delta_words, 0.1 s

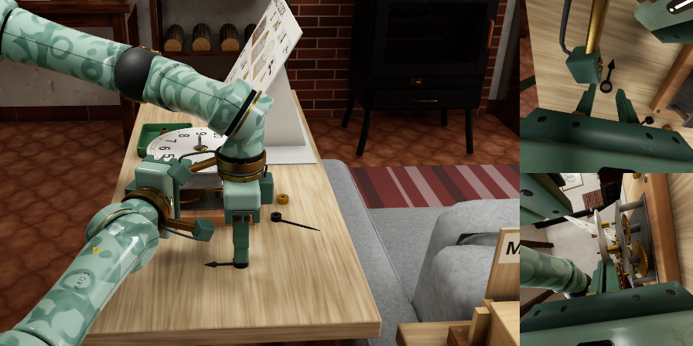R -116 423 841, 27 0 96, -1 100 1, 3. L -23 491 726, 0 100 2, -8 -2 100, 36. Base. Camera 1304, 1 46 89, 100 -1 0

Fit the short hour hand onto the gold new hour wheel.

R left 1 down 1 tipaway 0 close 3 L down 3 B500500500
